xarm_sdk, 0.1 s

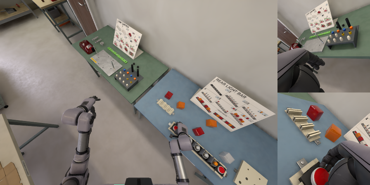R 266 -322 36, 0 0 -100, 91 -42 0, 43, tips 15 17 124, 23 74 125, 5 75 125, -12 43 56, -28 40 51. L 400 310 232, 0 0 -100, -100 0 0, 96, tips 15 12 123, 26 -105 124, 5 -106 125, -16 -106 122, -40 -102 103. Base. Head 0 66. Camera 220 0 892, 41 0 -91, 0 -100 0
right.set_servo_cartesian([265.6, -322.4, 36.5, 179.9, 0.0, 65.2])
right.set_gripper_position(377)
right.move_thumb(15.1, 16.8, 124.3)
right.move_index(22.9, 74.1, 125.2)
right.move_middle(5.0, 74.7, 125.5)
right.move_ring(-11.8, 43.0, 55.5)
right.move_little(-27.7, 39.8, 51.2)
left.set_servo_cartesian([400.4, 309.5, 231.6, -180.0, 0.0, -90.0])
left.set_gripper_position(850)
left.move_thumb(15.0, 12.0, 123.1)
left.move_index(25.9, -105.5, 124.4)
left.move_middle(5.0, -106.2, 125.3)
left.move_ring(-16.1, -106.3, 121.7)
left.move_little(-39.7, -102.0, 103.2)
base.move(0.0, 0.0, 0.0)
head.move(0.0, 65.8)

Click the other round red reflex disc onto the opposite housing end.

right.set_servo_cartesian([265.5, -322.5, 36.6, 179.9, 0.0, 65.2])
right.set_gripper_position(400)
right.move_thumb(15.2, 14.8, 124.3)
right.move_index(22.9, 76.1, 125.2)
right.move_middle(5.0, 76.7, 125.5)
right.move_ring(-11.6, 42.2, 56.2)
right.move_little(-27.5, 39.9, 51.1)
left.set_servo_cartesian([400.3, 309.4, 231.6, -180.0, 0.0, -90.0])
left.move_thumb(15.0, 11.9, 123.1)
left.move_index(25.9, -105.4, 124.4)
base.move(0.0, -0.1, 0.0)
